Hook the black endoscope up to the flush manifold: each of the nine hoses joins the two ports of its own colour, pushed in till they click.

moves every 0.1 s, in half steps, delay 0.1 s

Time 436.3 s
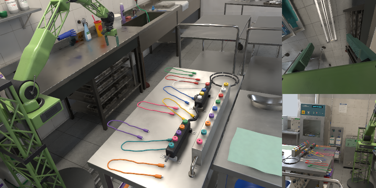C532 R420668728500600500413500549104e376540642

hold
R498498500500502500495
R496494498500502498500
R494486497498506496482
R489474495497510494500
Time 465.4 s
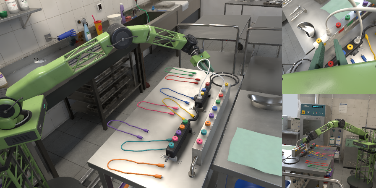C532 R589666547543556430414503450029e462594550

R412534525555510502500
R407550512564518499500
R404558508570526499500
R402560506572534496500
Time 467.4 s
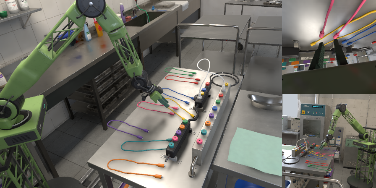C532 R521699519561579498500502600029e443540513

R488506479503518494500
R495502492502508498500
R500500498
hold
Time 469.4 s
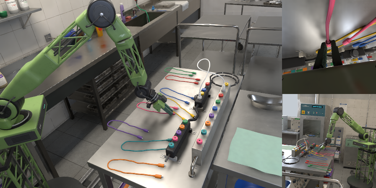C532 R528711515564576493511500599015e452552513

hold
hold
R500494500
R498484500
R492468503500496502500
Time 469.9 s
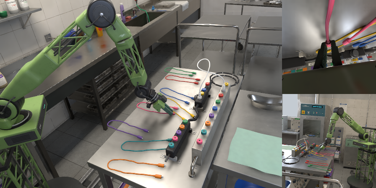C532 R528710515564576493511500599014e451552513

R486456505499492506500
R477442508497482512500
R467436515494470519500
R458434520491460525500
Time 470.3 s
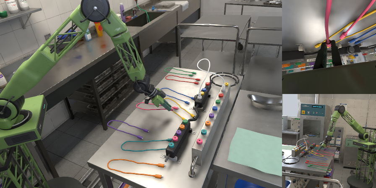C532 R525701516561579496504502600014e445543512

R452436523487452530500
R454442521485452530500
R458446519483454526500
R458446520479452526500
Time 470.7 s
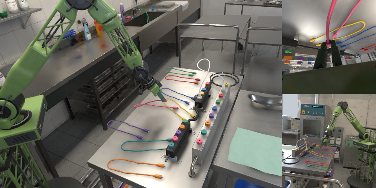C532 R515688520544589506471508595014e434529508

R454442519475450527500
R463452514476460521500
R477470508483474514500
R490488503491488509500
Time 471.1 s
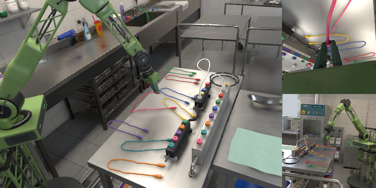C532 R506676524527596502439515578014e425520511

hold
hold
hold
hold
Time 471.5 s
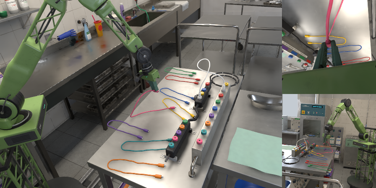C532 R505675524523597500435516574014e424519512

B498497492
B494493476
B489489458
B485485445
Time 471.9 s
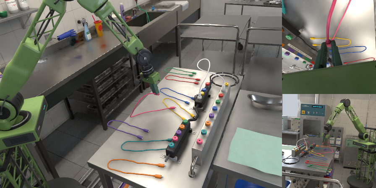C532 R505675513523597498438516577014e424520506

B484482437
B485480436
B487481440
B490484451
